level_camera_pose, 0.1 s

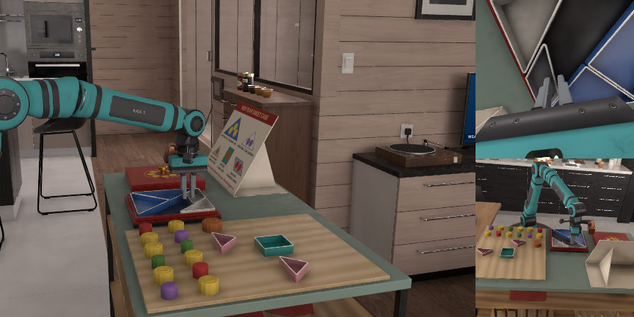R -145 469 1526, 0 100 0, -95 0 -30, 14. Camera 512, 0 23 97, 100 -1 0
R464617631500600500405500470014

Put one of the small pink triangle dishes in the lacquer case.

R467609626500600500406500466014
